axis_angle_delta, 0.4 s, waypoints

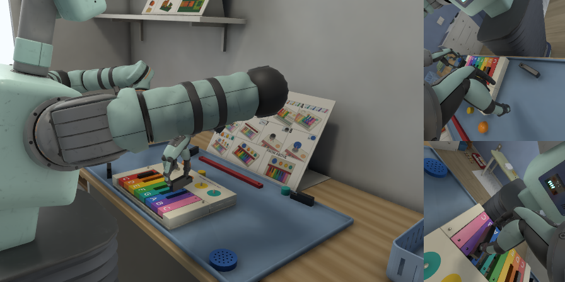R 375 -73 95, 11 1 -99, -98 -14 -11, 29, tips 13 10 105, 13 66 105, 6 37 53. L 421 220 115, 8 14 -99, 49 86 16, 36, tips 13 -6 104, 13 -72 106, 5 -37 62. Base. Camera -96 -758 474, 61 72 -32, 77 -64 4

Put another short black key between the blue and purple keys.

right position: 0.4 1.6 -2.1; rotation: -0.04 0.67 -0.74 9.6; gripper: 1.3; thumb: 0.1 1.7 -0.2; index: 0.2 -1.7 -0.3; middle: 0.0 0.0 0.0
left position: 0.9 2.2 -0.6; rotation: -0.63 0.26 0.73 13.3; gripper: 3.7; thumb: 0.0 0.0 0.0; index: 0.0 -0.1 0.0; middle: 0.0 0.0 0.0
base: 0.0 0.0 0.0
